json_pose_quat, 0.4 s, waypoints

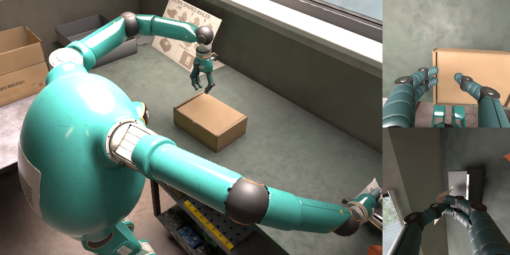R 546 -657 153, 91 5 -42, -42 -1 -91, 0, tips 0 -5 143, 12 4 144, -12 2 143. L 534 105 143, -1 0 -100, 9 -100 0, 30, tips 0 24 145, 12 -23 147, -12 -23 147. Base. Camera -275 -849 982, 47 60 -64, 79 -62 0
{"right": {"position": [0.546, -0.657, 0.153], "rotation": [0.393, -0.606, 0.585, -0.368], "gripper": 0.000, "thumb": [0.000, -0.005, 0.143], "index": [0.012, 0.004, 0.144], "middle": [-0.012, 0.002, 0.143]}, "left": {"position": [0.534, 0.105, 0.143], "rotation": [0.001, -0.999, -0.046, 0.003], "gripper": 0.030, "thumb": [0.000, 0.024, 0.145], "index": [0.012, -0.023, 0.147], "middle": [-0.012, -0.023, 0.147]}, "base": [0.000, 0.000, 0.000]}

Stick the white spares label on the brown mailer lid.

{"right": {"position": [0.550, -0.657, 0.181], "rotation": [0.340, -0.639, 0.615, -0.313], "gripper": 0.001, "thumb": [0.000, 0.004, 0.139], "index": [0.012, -0.002, 0.141], "middle": [-0.012, -0.007, 0.138]}}
